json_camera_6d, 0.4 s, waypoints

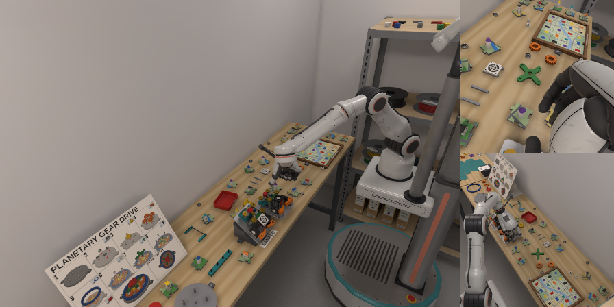R 225 132 1425, -25 75 62, 63 -36 69, 26, tips 23 34 155, 23 100 157, 9 62 105, -14 57 94, -30 55 84. Base. Camera 1004, -8 -84 -54
{"arm": {"position": [0.225, 0.132, 1.425], "rotation": [-0.740, -0.556, 0.379, 0.626, -0.362, 0.691], "gripper": 0.026, "thumb": [0.023, 0.034, 0.155], "index": [0.023, 0.100, 0.157], "middle": [0.009, 0.062, 0.105], "ring": [-0.014, 0.057, 0.094], "little": [-0.030, 0.055, 0.084]}, "base": [0.000, 0.000, 0.000]}

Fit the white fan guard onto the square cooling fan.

{"arm": {"position": [0.207, 0.083, 1.578], "rotation": [-0.747, -0.401, 0.530, 0.664, -0.418, 0.620], "gripper": 0.026, "thumb": [0.023, 0.034, 0.155], "index": [0.023, 0.100, 0.157], "middle": [0.009, 0.062, 0.105], "ring": [-0.014, 0.057, 0.094], "little": [-0.030, 0.055, 0.084]}, "base": [0.000, 0.000, 0.000]}
